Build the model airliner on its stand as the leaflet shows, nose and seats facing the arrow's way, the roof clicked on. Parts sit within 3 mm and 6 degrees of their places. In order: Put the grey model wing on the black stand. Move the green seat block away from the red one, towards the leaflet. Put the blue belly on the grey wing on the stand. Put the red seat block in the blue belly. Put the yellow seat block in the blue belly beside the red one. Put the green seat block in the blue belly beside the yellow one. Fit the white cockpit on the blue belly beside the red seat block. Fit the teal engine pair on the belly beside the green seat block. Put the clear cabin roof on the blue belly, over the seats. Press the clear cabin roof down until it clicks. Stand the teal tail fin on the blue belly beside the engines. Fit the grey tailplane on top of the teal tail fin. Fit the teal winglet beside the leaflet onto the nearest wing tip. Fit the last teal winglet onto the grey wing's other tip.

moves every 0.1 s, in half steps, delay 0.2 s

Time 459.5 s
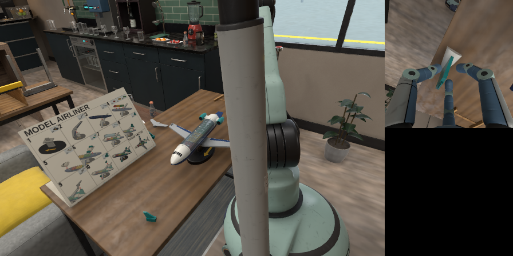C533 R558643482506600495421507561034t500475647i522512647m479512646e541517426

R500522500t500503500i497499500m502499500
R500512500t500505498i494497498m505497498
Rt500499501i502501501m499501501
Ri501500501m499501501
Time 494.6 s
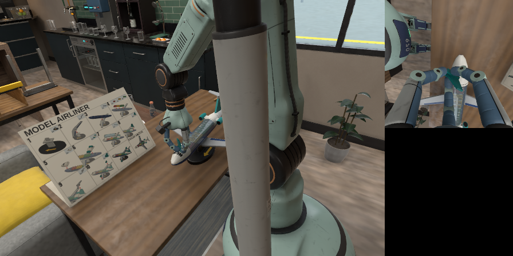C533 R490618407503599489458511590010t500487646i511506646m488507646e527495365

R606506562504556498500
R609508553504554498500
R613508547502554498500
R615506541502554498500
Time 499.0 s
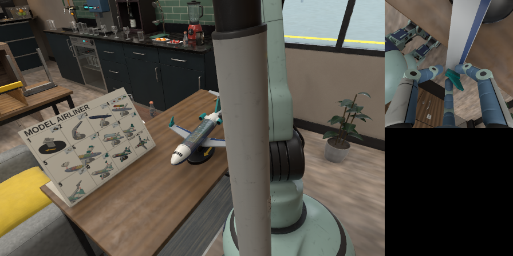C533 R543636431494600493550509586028t500478647i519511646m481511646e533501389

R492438500502486498500t500482500i515509500m484509500
R482426501502468498500t500473500i523513500m476514500
R468430502502444498500i519511500m481511500
R458442503502424498500
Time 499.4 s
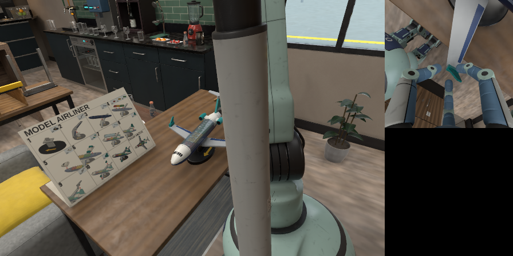C533 R542625431495600494543508590049t500466647i528516646m472516647e532497377

R452450503502416500500
R452454501502414500500
R452456503504412500500
R452456503504414502500
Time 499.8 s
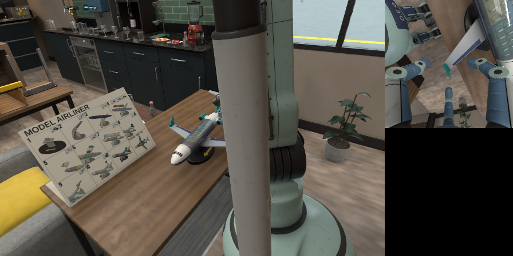C533 R531611431501600495479505598083t500450647i543525646m457525646e530495366

R452456503504414502500
R454458501502416502500
R458462501502424502500
R464466502502434504500
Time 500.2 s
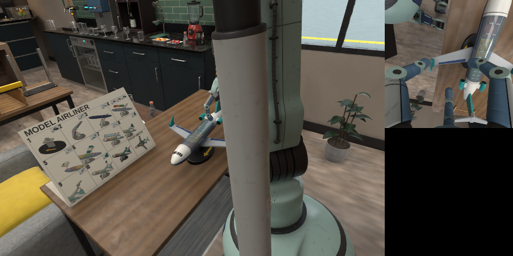C533 R522603432502600498429502570083t500450647i543525646m457525646e531494359

R474476502500452504500
R484486501500472502500
R492494502500486500500
hold
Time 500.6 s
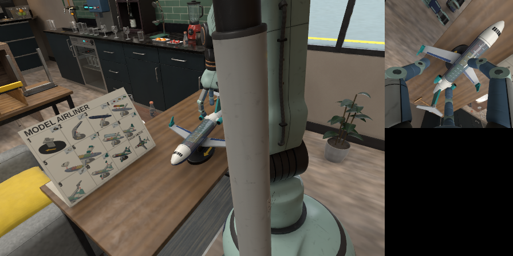C533 R515596432500600500405500531083t500450647i543525646m457525646e532494356

hold
hold
hold
hold
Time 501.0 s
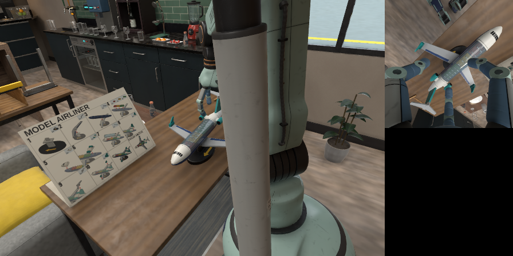C533 R515596432500600500404500529083t500450647i543525646m457525646e532494356

hold
hold
hold
hold
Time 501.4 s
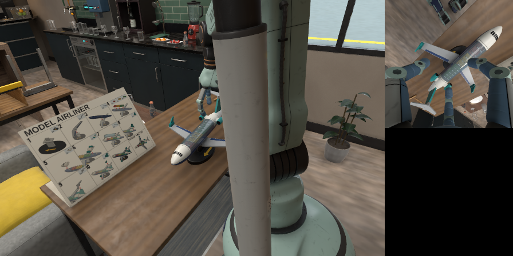C533 R515596432500600500404500529083t500450647i543525646m457525646e532494356

hold
hold
hold
hold
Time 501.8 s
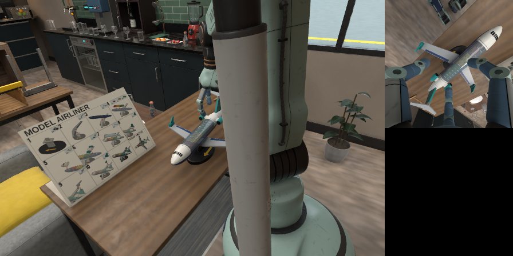C533 R515596432500600500404500529083t500450647i543525646m457525646e532494356

done
